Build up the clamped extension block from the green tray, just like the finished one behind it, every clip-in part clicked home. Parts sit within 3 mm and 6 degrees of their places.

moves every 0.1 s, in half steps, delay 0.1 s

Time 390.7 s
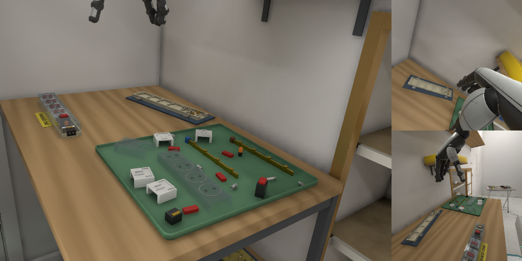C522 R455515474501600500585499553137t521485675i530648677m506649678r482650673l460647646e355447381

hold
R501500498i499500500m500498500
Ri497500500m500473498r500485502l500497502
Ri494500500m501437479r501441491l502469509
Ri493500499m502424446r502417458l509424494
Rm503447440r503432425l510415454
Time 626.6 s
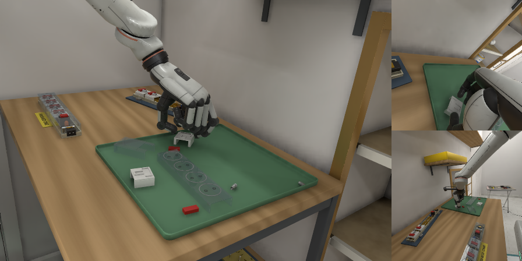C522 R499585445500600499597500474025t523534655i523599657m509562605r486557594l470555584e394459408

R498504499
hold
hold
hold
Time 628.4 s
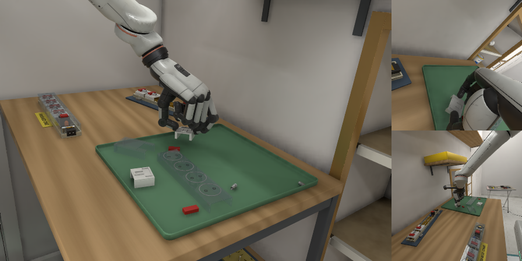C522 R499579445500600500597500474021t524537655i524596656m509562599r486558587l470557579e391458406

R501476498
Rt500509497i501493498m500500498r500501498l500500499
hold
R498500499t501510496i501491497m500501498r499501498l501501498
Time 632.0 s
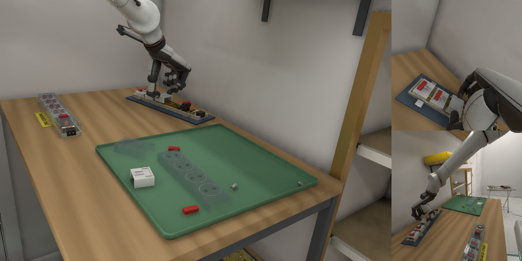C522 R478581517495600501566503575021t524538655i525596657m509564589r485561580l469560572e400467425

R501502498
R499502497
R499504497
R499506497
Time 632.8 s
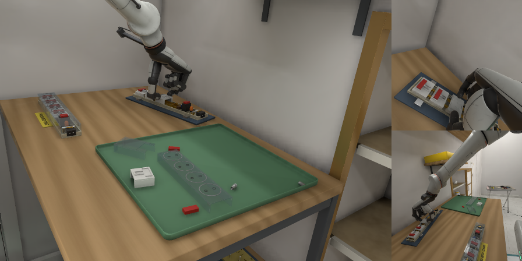C522 R479582517495600501566502575021t524538655i525596656m509564589r485561580l469560572e400467425

R498492499
R498490499
R496492500
R495496501
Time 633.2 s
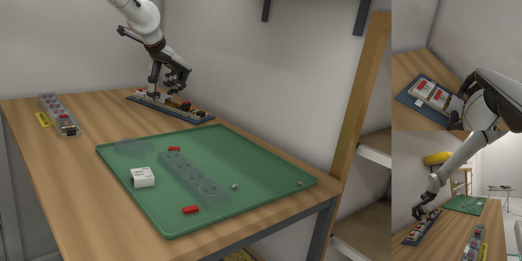C522 R478581517495600501566503575021t524538655i525596656m509564589r485561580l469560572e400467425

hold
R501498498
R503498495
R503500495
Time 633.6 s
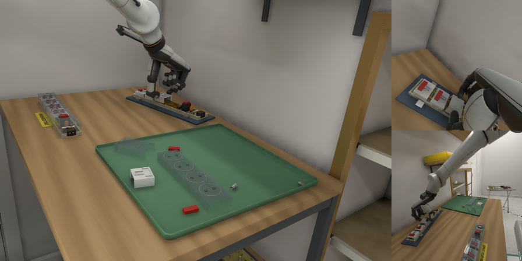C522 R478581518495600501566503575021t524538655i525596656m509564589r485561580l469560572e400467425

R500502496
R499504497
R499504497
R499506497
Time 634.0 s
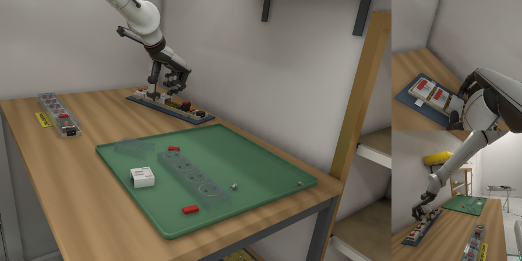C522 R478582517495600501566503575021t524538655i525596656m509564589r485561580l469560572e400467425

hold
hold
R498502499
Rt502515494i501488496
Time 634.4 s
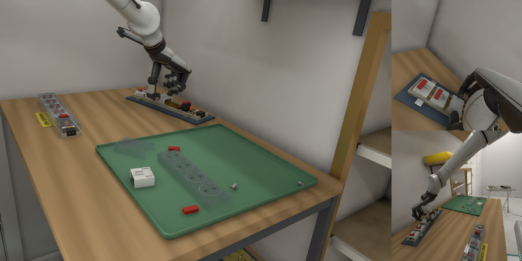C522 R478582517495600501566502575022t524538655i525596656m509564589r485561580l469560572e400467425

hold
R498504499497500498500
R498506499494500494500
R497508498
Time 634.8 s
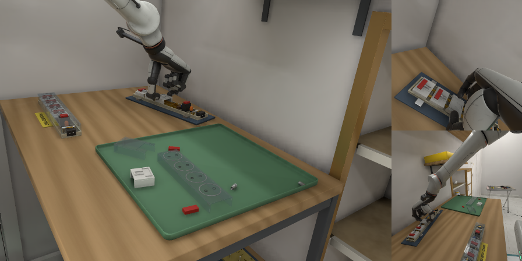C522 R478582517497600499566503575022t524537655i524596656m509564589r485561580l469560572e400467426

R497510498
R497514498
R498518496
R498520496
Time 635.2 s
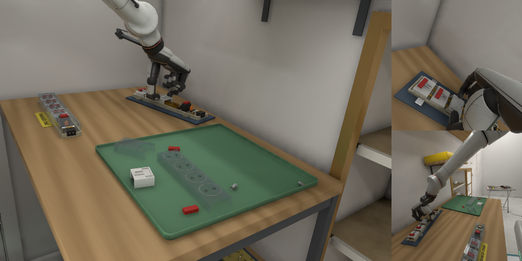C522 R479583517498600499566502575022t524537654i524596656m509564589r485561580l469560572e400467426

R497522498
hold
R495518497t501515497i502487495
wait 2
R496522495
R496526495
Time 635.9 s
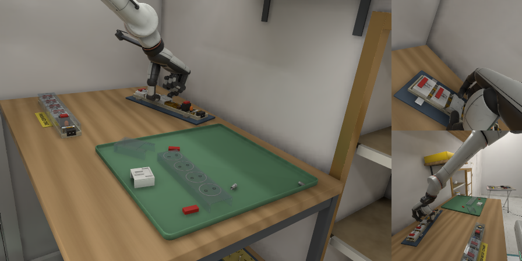C522 R479583517498600499566502575022t524537653i524596656m509564589r485561580l469560572e400467426

hold
hold
R496512495
R496500495
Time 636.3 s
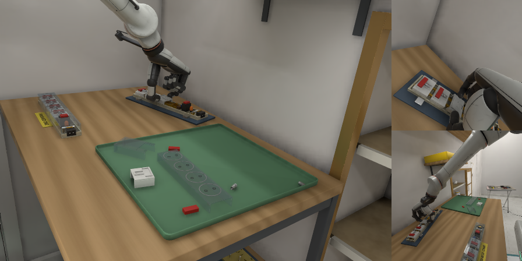C522 R479584517498600499566502575022t524537653i524596655m509564589r485561580l469560572e400467426

R496496495
R496494495
R498492496
R497488498
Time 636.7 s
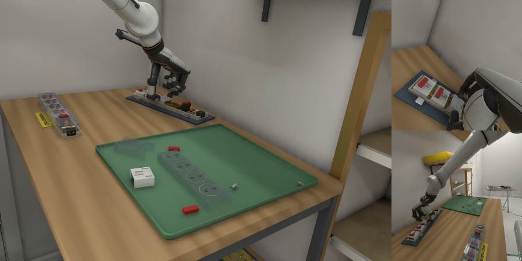C522 R478583517497600498566503575021t524539655i524597656m509564589r485561580l469560572e400467426

R497480501503500502500
R497474501504500505500
R501478498502500504500
R502484497
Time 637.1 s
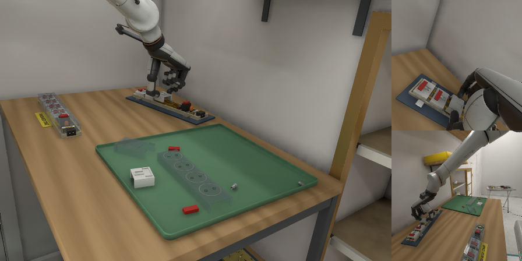C522 R478579517495600500566503575021t524538655i524597656m509564589r485561580l469560572e399466424

R502488497
R502490497
hold
hold
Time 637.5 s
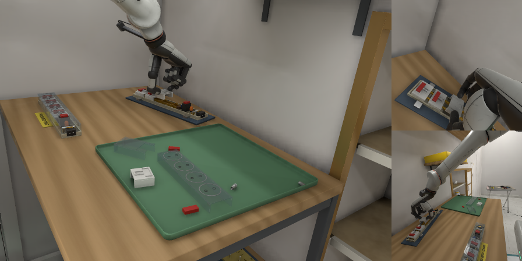C522 R478577517495600500566503575021t524538655i524596656m509564589r485561580l469560572e399466424

hold
R498504499502498501500
R497508501504496500500
R497510501
R496510500
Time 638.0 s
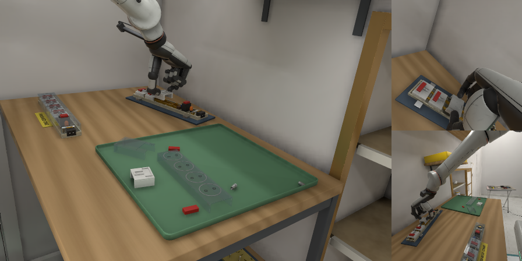C522 R478578517495600501565502576021t524538655i524596656m509564589r485561580l469560572e399466424

R497508498
R500508496
R503504495
R502504497
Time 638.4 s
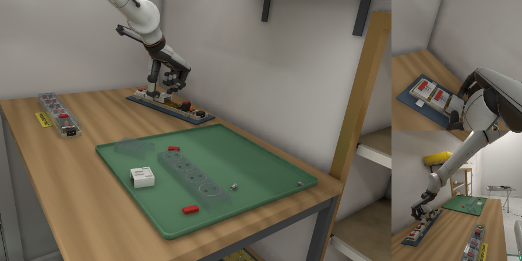C522 R478580518495600502564502577021t524538655i524596656m509564589r485561580l469560572e400466424

R501502498
R501504498
R501506498
R499508497t501515493
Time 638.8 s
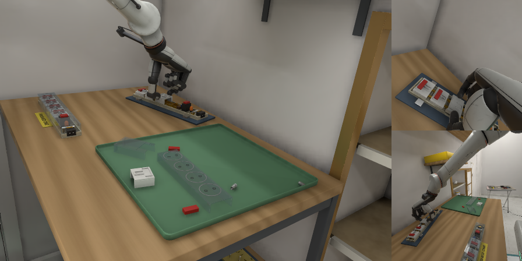C522 R478582517495600502564502576022t524537656i524596656m509564589r485561580l469560572e401467425

hold
hold
R498504499
hold
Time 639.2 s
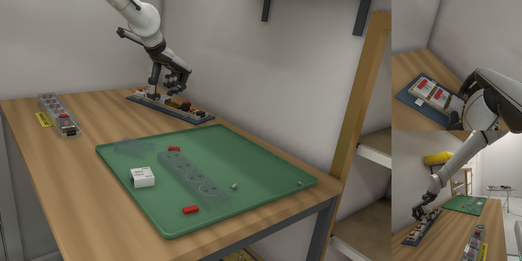C522 R479582517495600502564501576022t524537655i524595655m509564589r485561580l469560572e401467425

hold
R498506499498500499500
R498506499495500497500
R498510499
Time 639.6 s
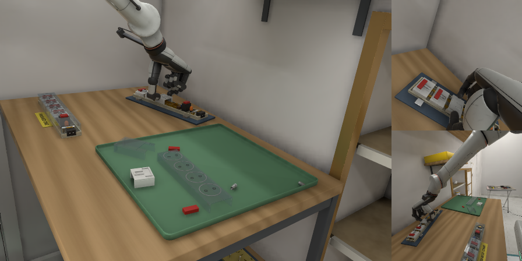C522 R479582517496600502565501576022t524537655i524595655m509564589r485561580l469560572e400467425

R497512498
R498514496
R498518496500500500500
R498522496
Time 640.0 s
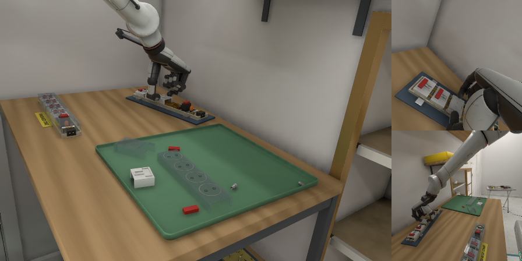C522 R478583518497600500565502576022t524537654i524596655m509564589r485561580l469560572e400467425

R498526496
R499522495t501515497
hold
hold
R499510495
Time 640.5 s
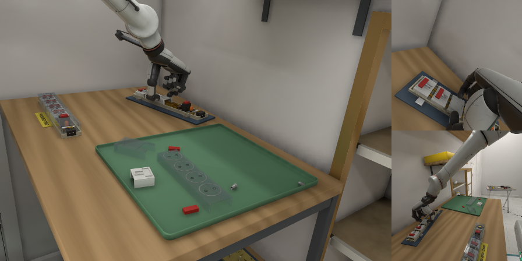C522 R478583518498600501565501576023t524536653i524595655m509564589r485561580l469560572e401467426

R499500495
R499496495
R499494495
R499492495
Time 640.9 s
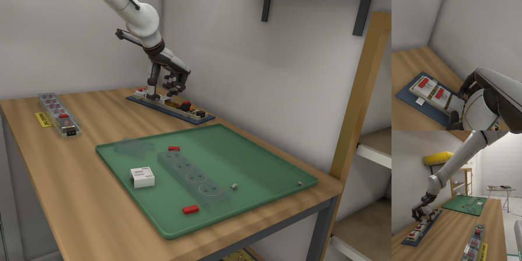C522 R478583517497600500564502577021t524538655i524596656m509564589r485561580l469560572e400467425

R499488497
R498482499503500502500
R497476501504500505500
R501476498
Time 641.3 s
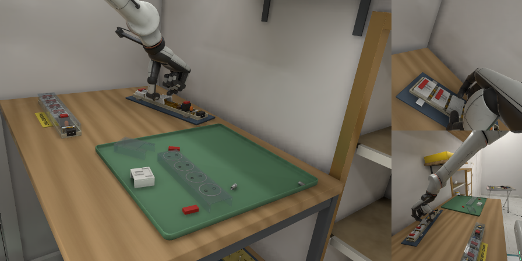C522 R478580518495600502564502576021t524538656i524596656m509564589r485561580l469560572e400466424

R502486497
R502490497
R499490497
R499494497
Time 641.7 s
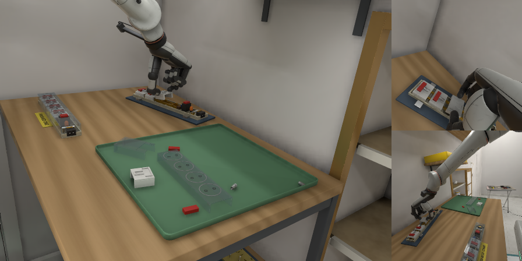C522 R478578517494600502564502576021t524538656i524596656m509564589r485561580l469560572e399466424

hold
hold
R502498497509500512500
R505498496516500521500
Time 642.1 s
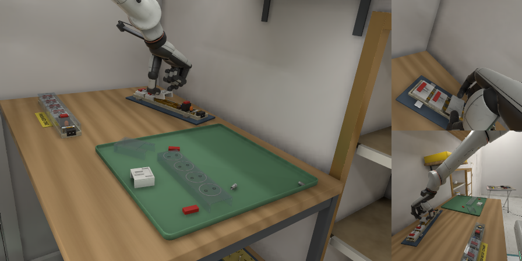C522 R478578517494600502564502577021t524538656i524596656m509564589r485561580l469560572e399466424

R505500496513500517500
R499504497
R497506498
R496510500
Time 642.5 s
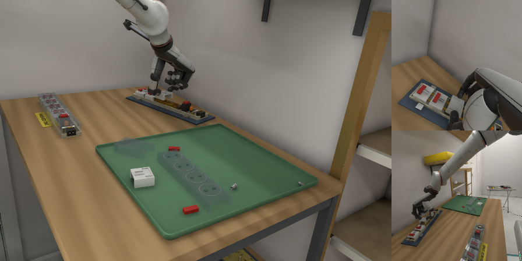C522 R478578517484598509564503577021t524538656i524596656m509564589r485561580l469560572e403467423

R498510499
R501508498
R503504495
R503502495
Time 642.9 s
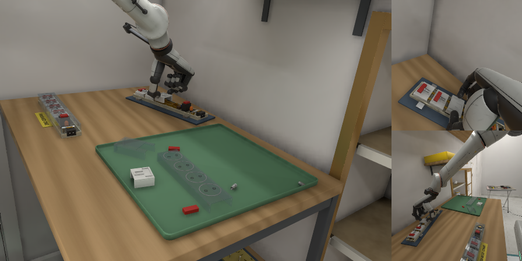C522 R478581518484598509564503577021t524538656i524596656m509564589r485561580l469560572e403468424

R502504497
R498504499
R498506499
R498508499
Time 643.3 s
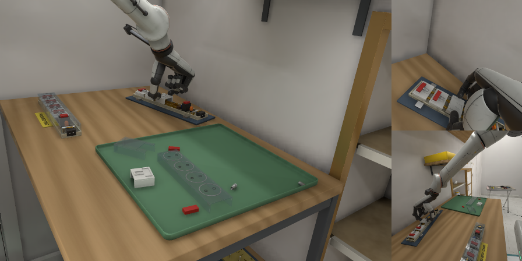C522 R478581517484598509564503577022t524537656i524595656m509564589r485561580l469560572e404468424

Rt501516493
hold
hold
R498504499498500496500
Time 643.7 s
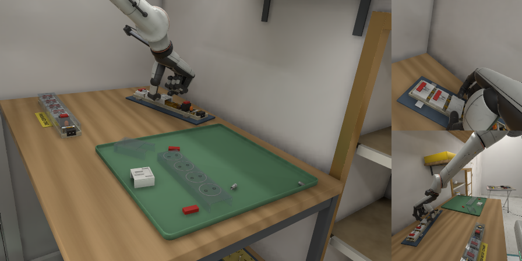C522 R479582517484598510564503577022t524537655i524595655m509564589r485561580l469560572e404468424

R498506499496500495500
R498508499
R498512499
R498514496
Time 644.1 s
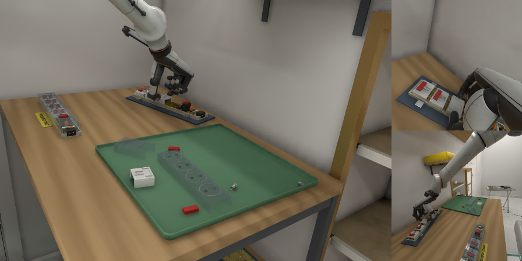C522 R478582518486599508564502577022t524536655i524595655m509564589r485561580l469560572e403468424

R498518496
R498522496
R498524496
R499522495t501515496
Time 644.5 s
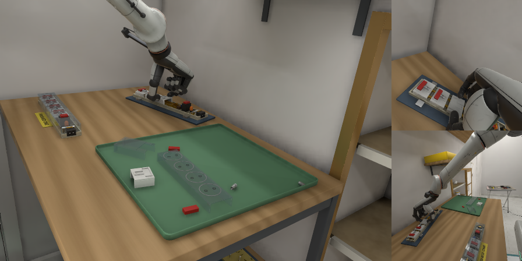C522 R478583518487599508564502577022t525537654i524596655m509564589r485561580l469560572e404468425

hold
hold
R495516497
R494510499
R493508500
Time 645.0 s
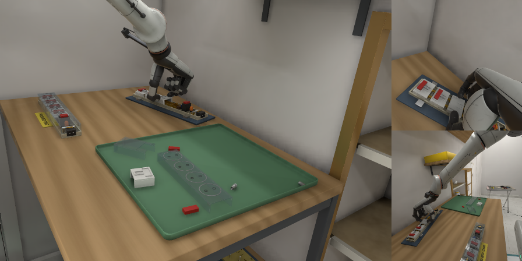C522 R478583518487599508564502577022t525537654i524596655m509564589r485561580l469560572e404468425

R490508501
R490506501
R489508503
hold
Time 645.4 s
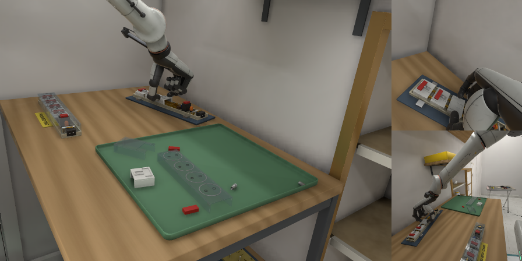C522 R478583518487599508564502577022t523537654i524596655m509564589r485561580l469560572e403468425

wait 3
R493504500
R493502500
hold
R493500500
hold
R493500500
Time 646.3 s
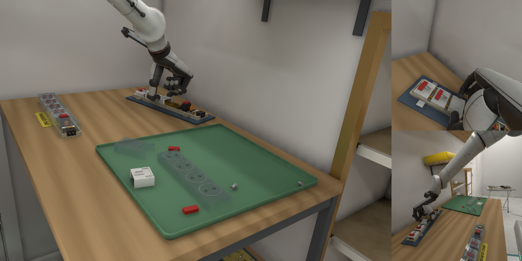C522 R478583518486599508564503577022t523537655i524596656m509564589r485561580l469560572e403468425

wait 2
R493504500
R493508500
R495510501
R496512500
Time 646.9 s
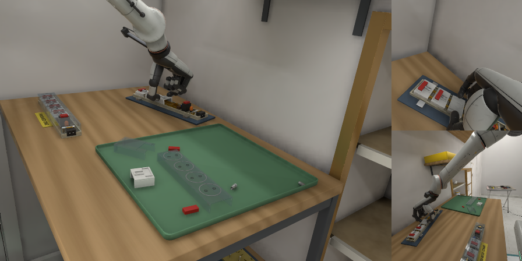C522 R478583518487599508564502577022t523537654i524596656m509564589r485561580l469560572e403468425

R494516499
R494518499
R497518498t504515496
R497520498t502515496
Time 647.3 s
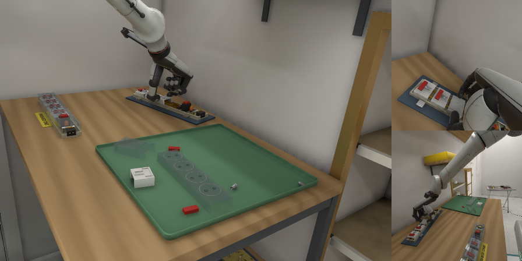C522 R478583518487599508564502577022t523537654i524596655m509564589r485561580l469560572e404468425

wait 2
R494516499
R493510500498498499500
R490508501500494500500
R490508501499490502500
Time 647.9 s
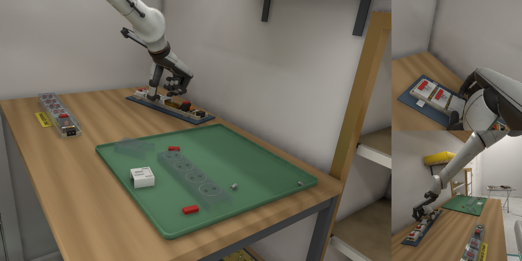C522 R478583518487599508563502578022t523537654i524596655m509564589r485561580l469560572e403468425

R492506502499490502500
R492506502499496502500
R492506502500510500500
R490506501500522500500
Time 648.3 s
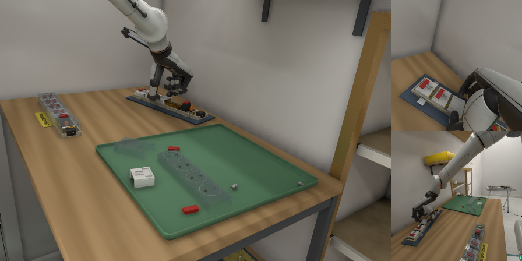C522 R478583518487599507562503578022t523537654i524596656m509564589r485561580l469560572e404468425

R491506499500518500500
R493508500500506500500
R494508499500490500500
R496508500499482502500
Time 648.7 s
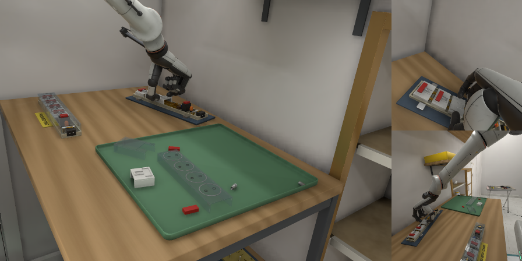C522 R477583518487599508566502575022t522537654i524596656m509564589r485561580l469560572e402468425

R495508501499490502500
R493510500500502500500
R493512500
R494514499
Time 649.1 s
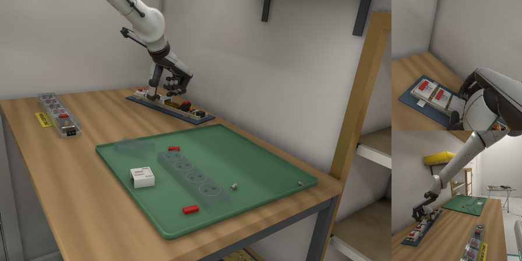C522 R478583518487599508564502577022t523537654i524596656m509564589r485561580l469560572e403468425

R497516498
R497518498
hold
R497514498
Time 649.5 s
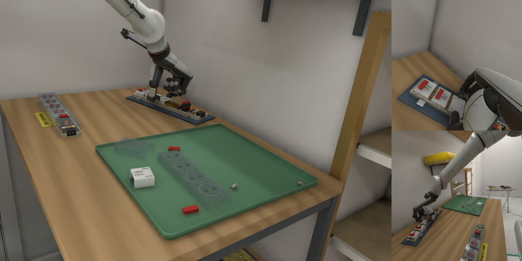C522 R478584518487599508564502577022t523537654i524596655m509564589r485561580l469560572e404468425

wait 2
R497506498t501508498i501493498
R497498498t499500500i500499500l500500501
R497498498t500499500i500501500l500500501
R497498498t500498500i500502500l501500500
Rt500498500l501500500
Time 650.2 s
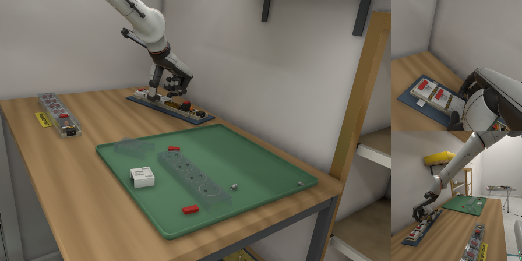C522 R478584518487599508564503577023t522537654i524597656m509564589r485561580l468560573e403468425

R497498498
hold
hold
R499490497
